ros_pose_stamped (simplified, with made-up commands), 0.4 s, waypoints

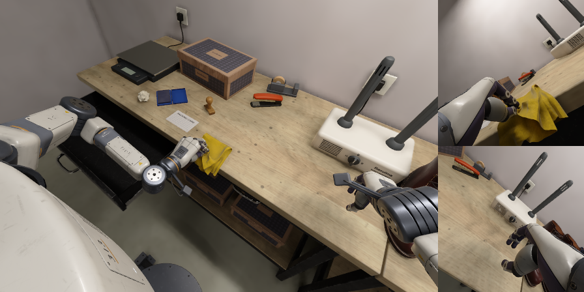R 565 -334 1033, 9 1 -100, 99 7 9, 34, tips 15 22 125, 24 71 125, 6 71 125, -10 40 66, -21 39 60. L 517 129 921, 75 0 -67, -67 -1 -75, 0, tips 15 -38 125, 25 -47 125, 8 -49 127, -10 -43 56, -22 -42 51. Base. Camera 166 -186 1510, 52 37 -77, 61 -79 3
right_pose: {position: {x: 0.5653, y: -0.3342, z: 1.0326}, orientation: {x: 0.680, y: 0.732, z: 0.036, w: 0.029}}
right_gripper: {position: 0.0335}
right_thumb: {thumb_x: 0.0147, thumb_y: 0.0224, thumb_z: 0.1247}
right_index: {index_x: 0.0239, index_y: 0.0708, index_z: 0.1254}
right_middle: {middle_x: 0.0064, middle_y: 0.0710, middle_z: 0.1254}
right_ring: {ring_x: -0.0098, ring_y: 0.0402, ring_z: 0.0659}
right_little: {little_x: -0.0214, little_y: 0.0394, little_z: 0.0595}
left_pose: {position: {x: 0.5171, y: 0.1285, z: 0.9213}, orientation: {x: -0.647, y: 0.644, z: -0.290, w: 0.288}}
left_gripper: {position: 0.0000}
left_thumb: {thumb_x: 0.0151, thumb_y: -0.0382, thumb_z: 0.1254}
left_index: {index_x: 0.0247, index_y: -0.0473, index_z: 0.1247}
left_middle: {middle_x: 0.0079, middle_y: -0.0494, middle_z: 0.1269}
left_ring: {ring_x: -0.0104, ring_y: -0.0431, ring_z: 0.0562}
left_little: {little_x: -0.0220, little_y: -0.0416, little_z: 0.0511}
base: {forward: 0.0000, left: 0.0000, turn_left: 0.000}

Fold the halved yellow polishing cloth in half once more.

right_pose: {position: {x: 0.5662, y: -0.3340, z: 1.0320}, orientation: {x: 0.683, y: 0.729, z: 0.034, w: 0.030}}
right_gripper: {position: 0.0334}
right_thumb: {thumb_x: 0.0154, thumb_y: 0.0226, thumb_z: 0.1251}
right_index: {index_x: 0.0240, index_y: 0.0708, index_z: 0.1254}
right_middle: {middle_x: 0.0067, middle_y: 0.0702, middle_z: 0.1253}
right_ring: {ring_x: -0.0099, ring_y: 0.0403, ring_z: 0.0652}
right_little: {little_x: -0.0212, little_y: 0.0394, little_z: 0.0595}
left_pose: {position: {x: 0.5397, y: 0.1290, z: 0.9181}, orientation: {x: -0.647, y: 0.645, z: -0.288, w: 0.286}}
left_thumb: {thumb_x: 0.0160, thumb_y: -0.0515, thumb_z: 0.1211}
left_index: {index_x: 0.0224, index_y: -0.0419, index_z: 0.1229}
left_middle: {middle_x: 0.0061, middle_y: -0.0418, middle_z: 0.1232}
left_ring: {ring_x: -0.0108, ring_y: -0.0426, ring_z: 0.0557}
left_little: {little_x: -0.0215, little_y: -0.0416, little_z: 0.0511}
